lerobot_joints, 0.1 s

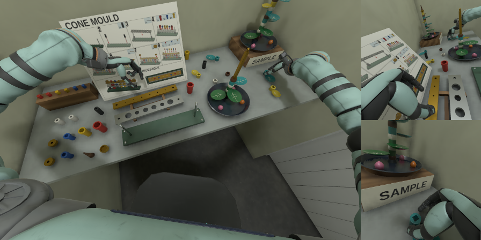R joints 61 55 -39 62 66 -50 81, 734 -367 22, 31 42 -85, 80 -60 0, 21, tips 12 16 104, 12 62 105, 5 36 62. L joints 49 80 -29 114 114 -63 41, 503 222 130, -18 -38 -91, -91 42 0, 21, tips 13 -16 105, 13 -62 105, 5 -37 62. Torso joints 170. Base. Camera 182 9 464, 45 8 -89, 12 -99 -3
{"right_j1.pos": 60.7, "right_j2.pos": 55.0, "right_j3.pos": -39.4, "right_j4.pos": 62.2, "right_j5.pos": 66.1, "right_j6.pos": -50.5, "right_j7.pos": 81.0, "right_grip.pos": 26, "right_thumb_x.pos": 12.1, "right_thumb_y.pos": 16.2, "right_thumb_z.pos": 104.4, "right_index_x.pos": 12.4, "right_index_y.pos": 62.4, "right_index_z.pos": 105.4, "right_middle_x.pos": 5.5, "right_middle_y.pos": 36.4, "right_middle_z.pos": 61.9, "left_j1.pos": 49.0, "left_j2.pos": 80.2, "left_j3.pos": -28.9, "left_j4.pos": 113.8, "left_j5.pos": 113.8, "left_j6.pos": -63.4, "left_j7.pos": 40.9, "left_grip.pos": 26, "left_thumb_x.pos": 12.5, "left_thumb_y.pos": -16.2, "left_thumb_z.pos": 104.8, "left_index_x.pos": 13.0, "left_index_y.pos": -62.3, "left_index_z.pos": 105.3, "left_middle_x.pos": 5.4, "left_middle_y.pos": -36.8, "left_middle_z.pos": 62.4, "t1.pos": 170.0, "forward.pos": 0.0, "left.pos": 0.0, "turn_left.pos": 0.0}

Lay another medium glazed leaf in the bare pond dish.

{"right_j1.pos": 60.5, "right_j2.pos": 54.5, "right_j3.pos": -39.5, "right_j4.pos": 61.7, "right_j5.pos": 65.2, "right_j6.pos": -49.7, "right_j7.pos": 81.1, "right_grip.pos": 26, "right_thumb_x.pos": 12.2, "right_thumb_y.pos": 15.9, "right_thumb_z.pos": 104.5, "right_index_x.pos": 12.4, "right_index_y.pos": 61.4, "right_index_z.pos": 105.3, "right_middle_x.pos": 5.5, "right_middle_y.pos": 36.4, "right_middle_z.pos": 62.0, "left_j1.pos": 49.0, "left_j2.pos": 80.2, "left_j3.pos": -28.9, "left_j4.pos": 113.8, "left_j5.pos": 113.8, "left_j6.pos": -63.4, "left_j7.pos": 40.8, "left_grip.pos": 26, "left_thumb_x.pos": 12.5, "left_thumb_y.pos": -16.4, "left_thumb_z.pos": 104.8, "left_index_x.pos": 13.0, "left_index_y.pos": -62.2, "left_index_z.pos": 105.3, "left_middle_x.pos": 5.4, "left_middle_y.pos": -36.6, "left_middle_z.pos": 61.9, "t1.pos": 170.0, "forward.pos": 0.0, "left.pos": 0.1, "turn_left.pos": 0.0}
